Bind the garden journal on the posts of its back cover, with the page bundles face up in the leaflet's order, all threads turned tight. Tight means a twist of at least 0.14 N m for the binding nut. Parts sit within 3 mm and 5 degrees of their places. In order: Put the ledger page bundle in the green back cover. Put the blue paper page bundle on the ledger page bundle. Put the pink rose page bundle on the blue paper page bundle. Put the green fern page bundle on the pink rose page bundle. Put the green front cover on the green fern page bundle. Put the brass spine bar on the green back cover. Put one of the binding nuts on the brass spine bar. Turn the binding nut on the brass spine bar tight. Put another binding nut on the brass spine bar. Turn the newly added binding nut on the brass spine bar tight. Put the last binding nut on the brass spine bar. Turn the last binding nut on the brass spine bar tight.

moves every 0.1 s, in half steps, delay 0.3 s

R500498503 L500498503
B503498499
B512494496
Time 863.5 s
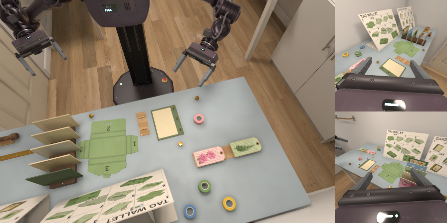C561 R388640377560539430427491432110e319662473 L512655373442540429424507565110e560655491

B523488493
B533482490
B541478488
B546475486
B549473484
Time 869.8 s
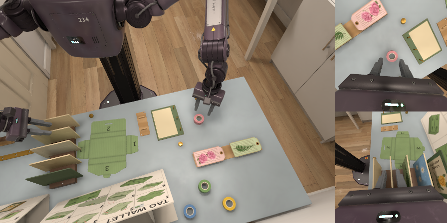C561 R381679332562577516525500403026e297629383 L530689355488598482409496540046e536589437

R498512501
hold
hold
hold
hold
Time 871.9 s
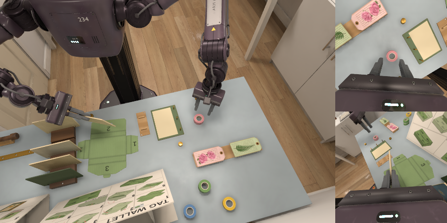C561 R424668340575566496472526408003e305633375 L530689355488598482409496540046e536589437

R615514519538552464500
R611532517537546463500e585590503
R602550517534542463500e579594521
R591564516532536464500
R577572515528530468500
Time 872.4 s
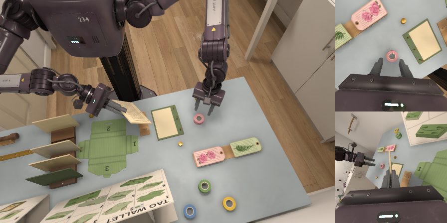C561 R458669345584547473446567448003e325652368 L530689355488598482409496540046e536589437

R563572514520524474500
R540560510512514484500
R515544505505506493500
R503526503
hold
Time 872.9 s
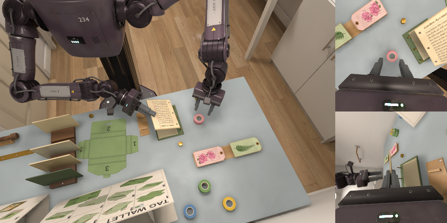C561 R484687349585530457462592489003e347676378 L530689355488598482409496540046e536589437

R497502503500500500500
hold
hold
R498498501
hold
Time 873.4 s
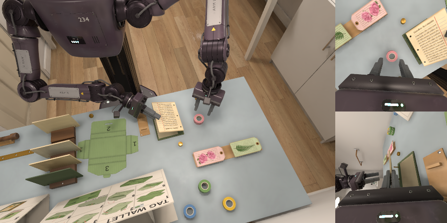C561 R485692349585529456464593490003e348677379 L530689355488598482409496540046e536589437

hold
R497504503
R498510504
R498514504
R500510503
R498504501
hold
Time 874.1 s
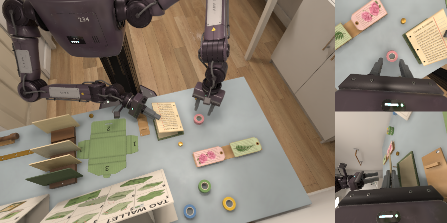C561 R485694349585529456463593490003e348678380 L530689355488598482409496540046e536589437

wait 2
R498498501500500500540
R498498501500500500540
R497498503500500500540
R497498503500500500540
R498498501500500500540
R498498501499500498540
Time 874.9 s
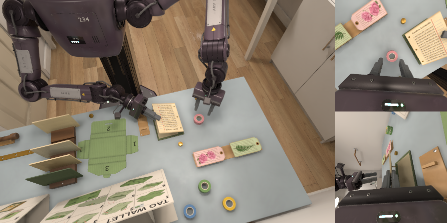C561 R485695349585529456463593491003e348678380 L530689355488598482409496540046e536589437

R498498501499500498537
hold
hold
hold
hold
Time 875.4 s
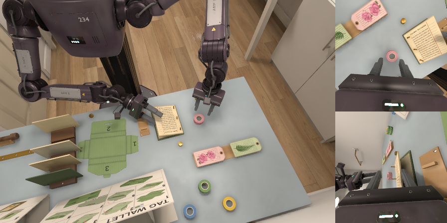C561 R485695349585529456464593490064e348678380 L530689355488598482409496540046e536589437

hold
R476498497
R455496491498500501460
R455484491495496507500
R461470492491488514500
R447456482477476525500
R426448469465464539500
